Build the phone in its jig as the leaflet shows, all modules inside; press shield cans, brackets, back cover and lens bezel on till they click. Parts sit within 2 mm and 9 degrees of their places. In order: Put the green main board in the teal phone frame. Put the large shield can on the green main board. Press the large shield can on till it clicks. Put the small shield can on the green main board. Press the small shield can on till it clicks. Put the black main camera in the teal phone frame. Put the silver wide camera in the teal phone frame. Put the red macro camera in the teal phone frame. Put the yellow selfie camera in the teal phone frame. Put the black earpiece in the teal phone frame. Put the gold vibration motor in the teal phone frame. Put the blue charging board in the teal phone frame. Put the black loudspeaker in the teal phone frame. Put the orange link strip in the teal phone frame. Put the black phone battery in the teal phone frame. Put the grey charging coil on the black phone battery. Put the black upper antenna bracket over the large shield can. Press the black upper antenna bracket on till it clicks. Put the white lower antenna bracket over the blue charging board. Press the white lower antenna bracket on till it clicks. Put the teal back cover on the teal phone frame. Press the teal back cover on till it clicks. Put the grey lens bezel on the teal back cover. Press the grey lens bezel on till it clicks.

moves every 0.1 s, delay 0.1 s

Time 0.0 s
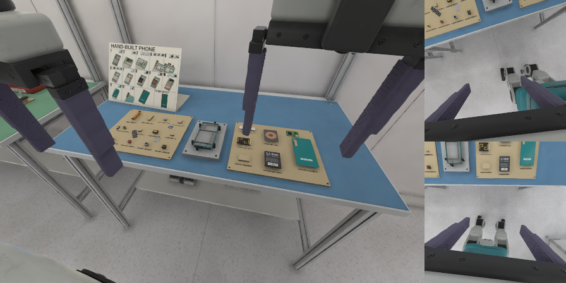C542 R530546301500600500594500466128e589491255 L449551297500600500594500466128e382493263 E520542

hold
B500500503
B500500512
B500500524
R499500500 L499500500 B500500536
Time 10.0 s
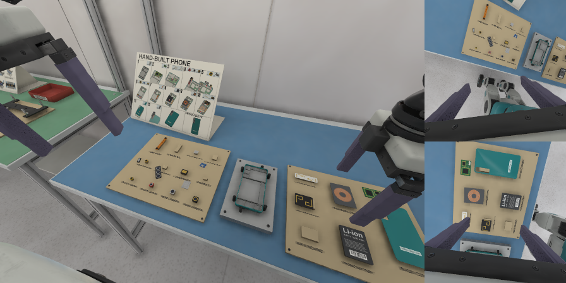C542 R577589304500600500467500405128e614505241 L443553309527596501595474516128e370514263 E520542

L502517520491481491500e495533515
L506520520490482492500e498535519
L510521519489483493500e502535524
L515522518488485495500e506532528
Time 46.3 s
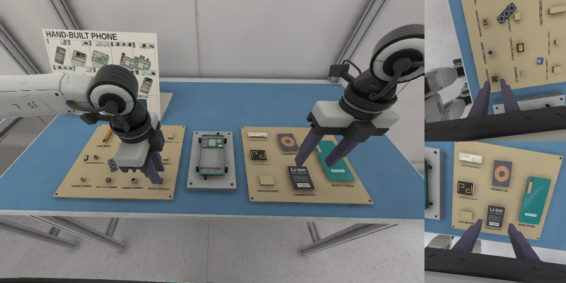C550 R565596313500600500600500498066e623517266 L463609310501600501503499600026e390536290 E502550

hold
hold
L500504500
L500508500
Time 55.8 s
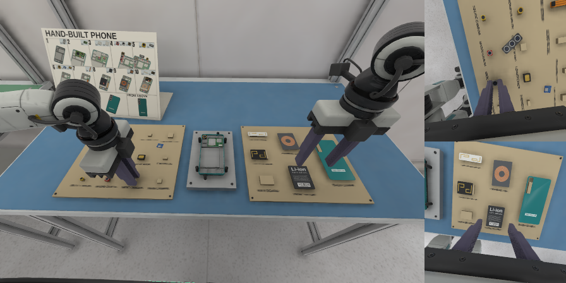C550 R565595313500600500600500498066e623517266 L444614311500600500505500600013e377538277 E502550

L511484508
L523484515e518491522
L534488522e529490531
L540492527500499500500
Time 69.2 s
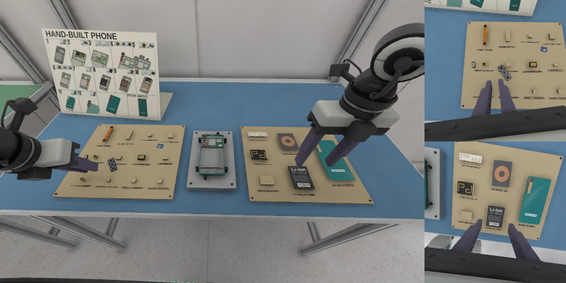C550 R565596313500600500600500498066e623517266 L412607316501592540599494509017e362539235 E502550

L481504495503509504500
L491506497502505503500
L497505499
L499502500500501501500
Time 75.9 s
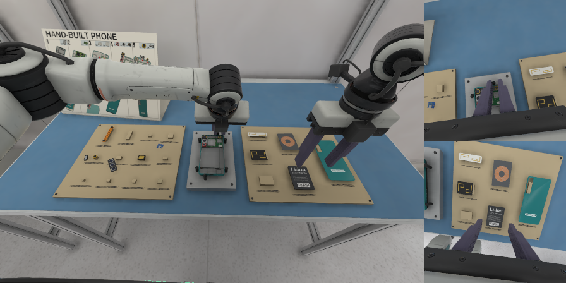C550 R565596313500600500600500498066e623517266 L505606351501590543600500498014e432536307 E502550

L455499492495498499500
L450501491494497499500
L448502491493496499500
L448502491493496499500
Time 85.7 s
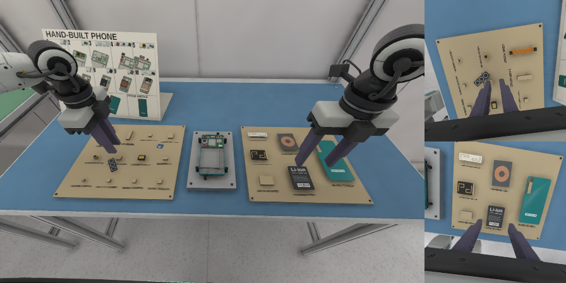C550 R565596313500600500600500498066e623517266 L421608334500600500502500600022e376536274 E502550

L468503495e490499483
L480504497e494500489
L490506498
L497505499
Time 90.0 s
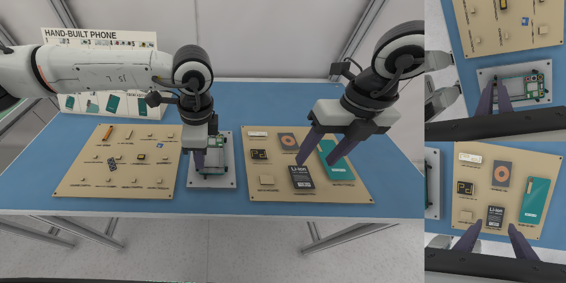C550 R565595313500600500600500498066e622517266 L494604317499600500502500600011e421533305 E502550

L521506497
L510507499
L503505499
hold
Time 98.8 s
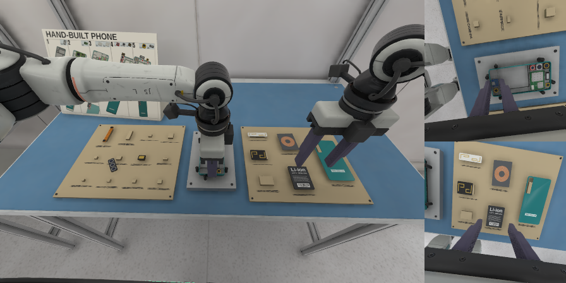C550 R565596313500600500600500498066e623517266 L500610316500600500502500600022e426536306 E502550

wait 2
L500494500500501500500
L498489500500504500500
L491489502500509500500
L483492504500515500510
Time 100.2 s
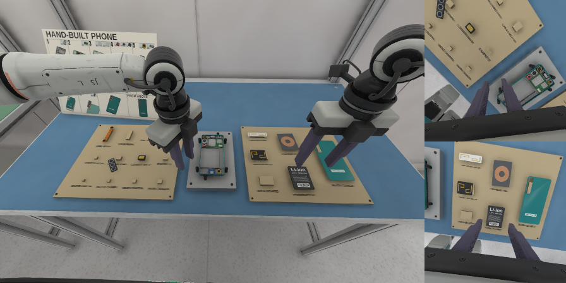C550 R565596313500600500600500498066e623517266 L479606321501600500556499583032e408534301 E502550

L477501505500518501500
L477502506500518500500
L477502505499517500500
L477501505499517501500
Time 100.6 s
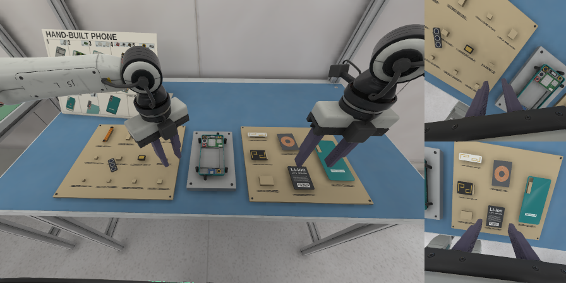C550 R565596313500600500600500498066e623517266 L469606323501600500576499565032e400535296 E502550

L477501505500518501500
L477502506500518500500
L477502506500517500500
L477501505500517500500
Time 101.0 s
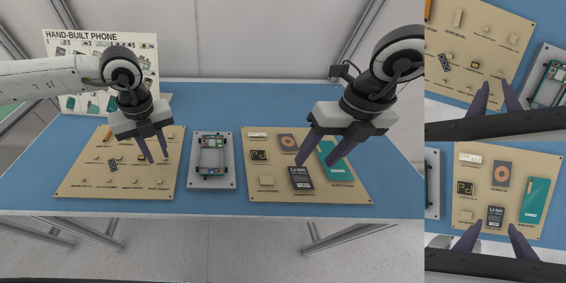C550 R565596313500600500600500498066e623517266 L460607325500600500589500545032e393535292 E502550

L477502505500518500500
L477502505500518500500
L477503505500517500500
L479505505500517501500
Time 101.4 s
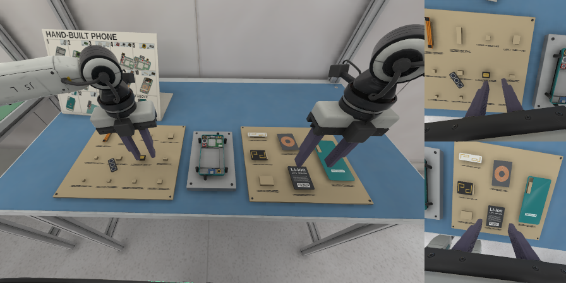C550 R565596313500600500600500498066e623517266 L450608327501600500598499519032e387536287 E502550

L485507504501513501500
L493507502500508500500
L497505500500504500500
hold
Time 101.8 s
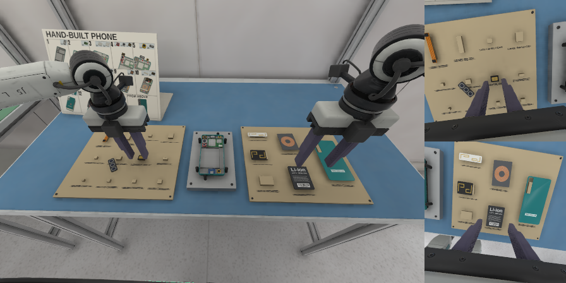C550 R565596313500600500600500498066e623517266 L443611329501600500600499499032e384538284 E502550

L500500500
hold
hold
L501503500
L501506500500501500500
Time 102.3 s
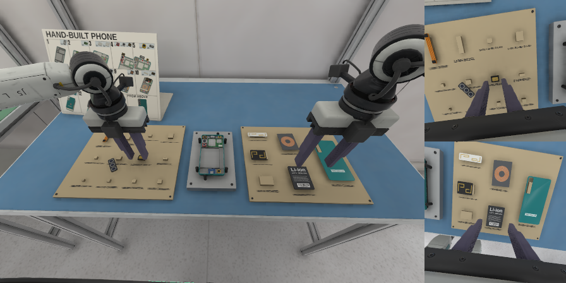C550 R565596313500600500600500498066e623517266 L443611329500600500600500499032e383538284 E502550

L500508500e500500501
L500508501e501500502
L500506501e501500501
L500504500
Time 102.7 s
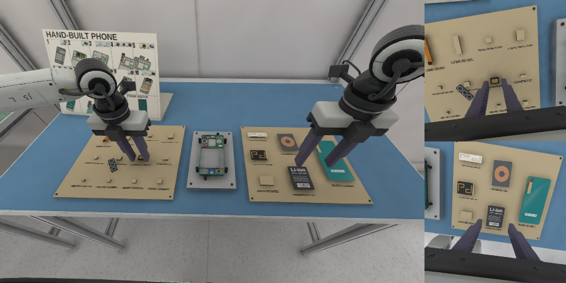C550 R565596313500600500600500498066e623517266 L443614329500600500600500498032e384538284 E502550

L500503500
hold
hold
L500500500500500500485
hold
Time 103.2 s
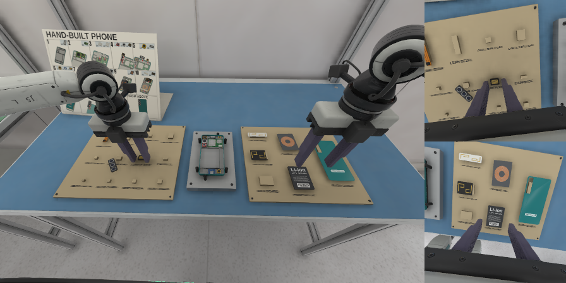C550 R565596313500600500600500498066e623517266 L443615329500600500600500498032e384539284 E502550

hold
hold
hold
L500500499500500500495
hold
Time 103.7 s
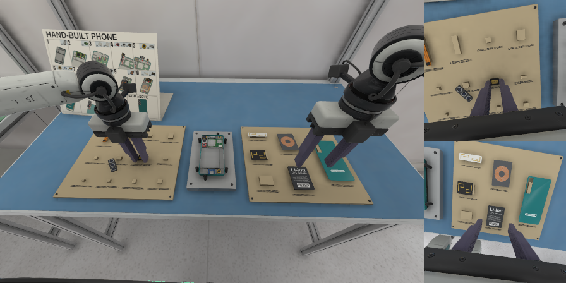C550 R565596313500600500600500498066e623517266 L443615329500600500600500498021e384539284 E502550

L500500500
hold
L500499500
L500493500
L503487499
L515484496
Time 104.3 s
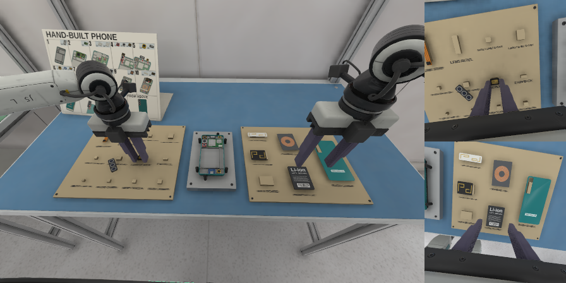C550 R565596313500600500600500498066e623517266 L443614329500600500600500498021e384538284 E502550

L529483492
L542486488
L549492485
L552495485
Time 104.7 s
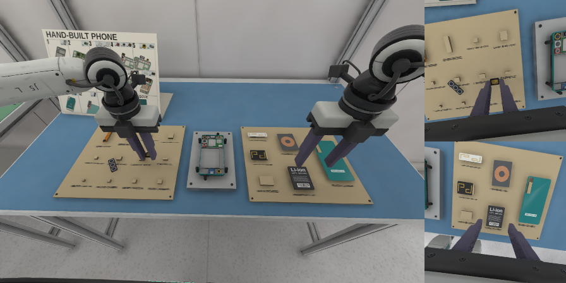C550 R565596313500600500600500498066e623517266 L455607326500600500600500498021e389536289 E502550

L552496485e536496523
L551497485e538495521
L549498486
L543499488
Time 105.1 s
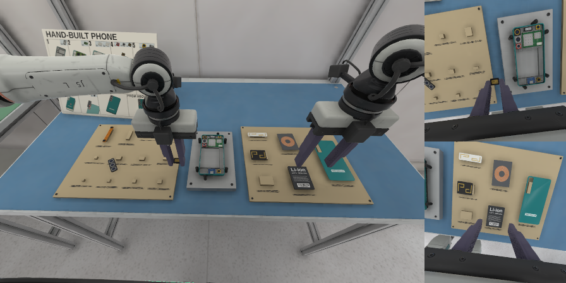C550 R565596313500600500600500498066e623517266 L478605319499600500600501498021e406534300 E502550

L534501490
L521505493
L510507497
L503505499
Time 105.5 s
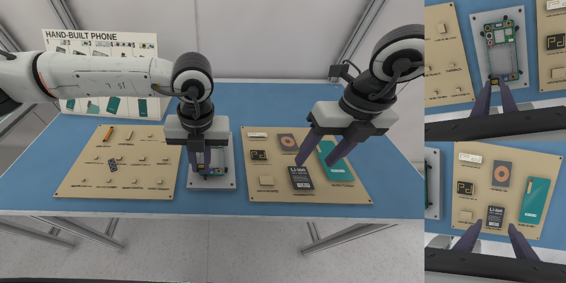C550 R565596313500600500600500498066e622517266 L492606315500600500600500498021e418534304 E502550

hold
hold
hold
L500502500
L500505501
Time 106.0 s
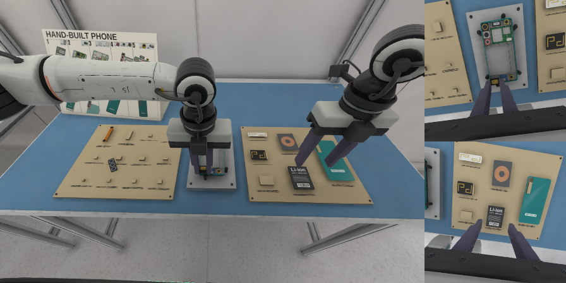C550 R565596313500600500600500498066e623517266 L493607314500600500600500498021e419535305 E502550

L500506501
L500505500
hold
L500502500500500500510
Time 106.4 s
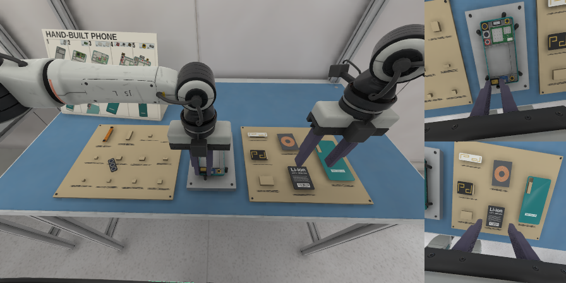C550 R565596313500600500600500498066e623517266 L493609314500600500600500498021e419536305 E502550

L500501500500500500506
hold
hold
hold
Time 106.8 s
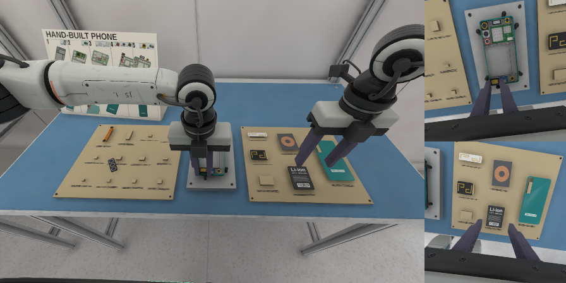C550 R565596313500600500600500498066e623517266 L493610314500600500600500498021e419537305 E502550

hold
hold
hold
L499494500500499500500
L496488502500497500500
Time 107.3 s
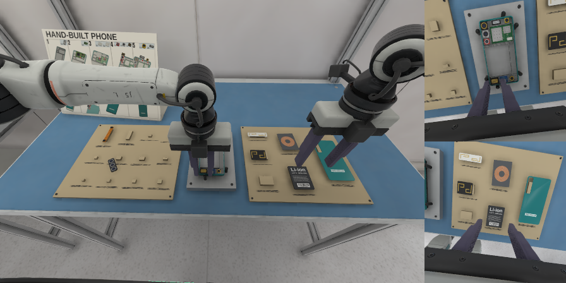C550 R565596313500600500600500498066e623517266 L494610314500600500600500498027e419537305 E502550

L486488507500491500500
L474492512500485501540
L466496516500483500540
L464499518500482500540
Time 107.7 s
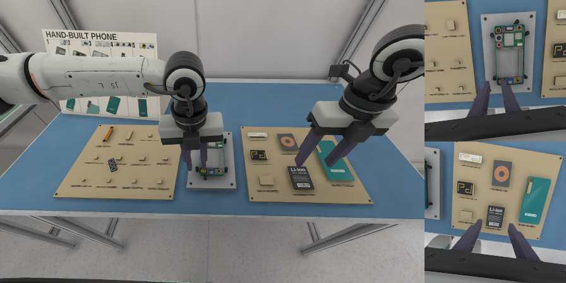C550 R565596313500600500600500498066e623517266 L487605317500600500599500511027e414534303 E502550

L463501518500482500540
L463502517500482500527
L463502517500481500500e478497487
L463501518500481501500e481497488
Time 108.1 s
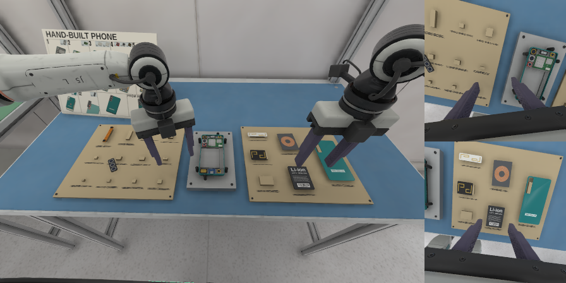C550 R565596313500600500600500498066e623517266 L471605325501600500593499537082e401535297 E502550

L463501518500482501500
L463502518500482500500
L463502517500482500500
L463502518500482501500
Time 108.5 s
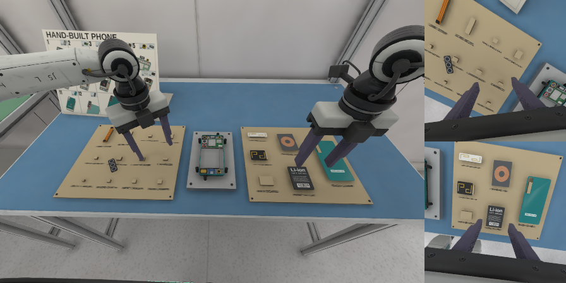C550 R565596313500600500600500498066e623517266 L455607333500600500578500562082e392535291 E502550

L464502518500482501500
L464502518500481500500
L463501518501481500500
L463501517501482500500
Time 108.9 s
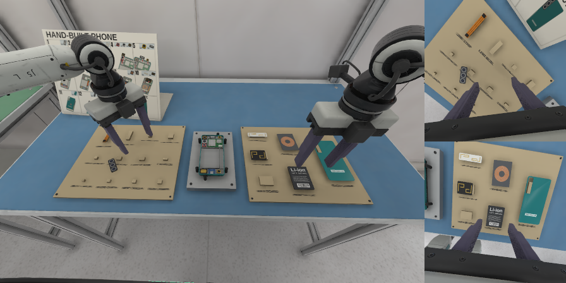C550 R565596313500600500600500498066e623517266 L439607341500600499558500582082e387536287 E502550

L464502517500482501500
L463502518500482501500
L463502518500482500500
L464502518501482500500
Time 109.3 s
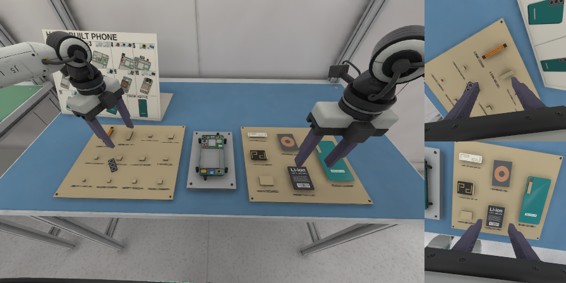C550 R565596313500600500600500498066e623517266 L422608348500600499533500594082e384537284 E502550

L467502516501483501500e501498501
L471503514500485501500
L481504510500490500500
L490507505501494501500
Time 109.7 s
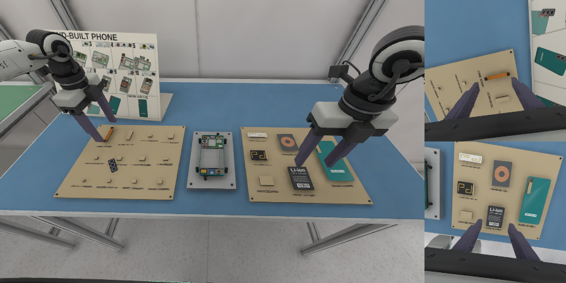C550 R565596313500600500600500498066e623517266 L408609356500600499507500600082e384537285 E502550

L496504502
hold
L500500500500500500500
hold
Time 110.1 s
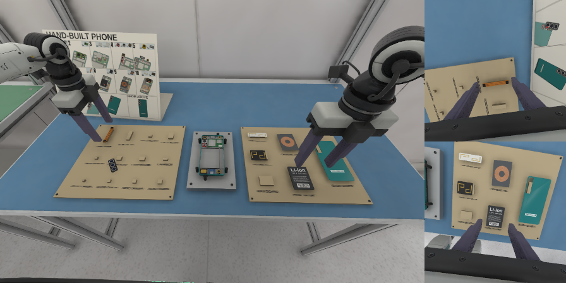C550 R565596313500600500600500498066e623517266 L405611357500600500502500600082e384538285 E502550

hold
L501503500
L501506500
L500508500
L500508500
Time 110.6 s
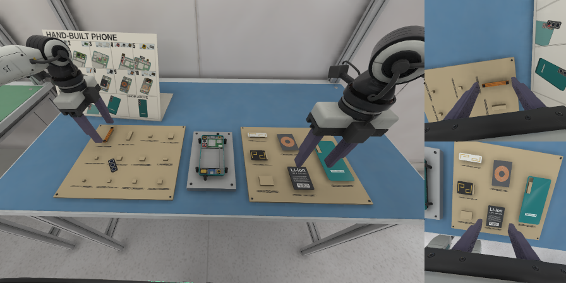C550 R565596313500600500600500498066e623517266 L405613357500600500502500600082e384538285 E502550

L500507500
L500505501
hold
L500501500
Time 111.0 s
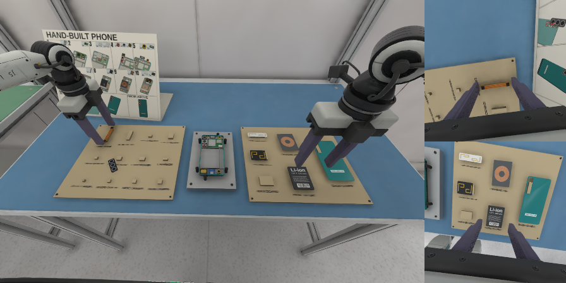C550 R565596313500600500600500498066e623517266 L405615357500600500502500600082e385540285 E502550

L500501500500500500486
hold
L500500500
hold
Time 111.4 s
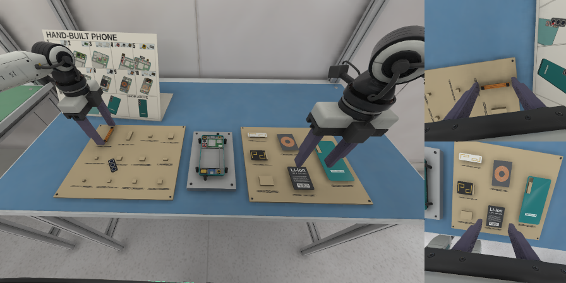C550 R565596313500600500600500498066e623517266 L405616357500600500502500600082e385540285 E502550

hold
hold
hold
L500500500500500500493
L500500500500500500504
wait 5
L500494500
L502488499
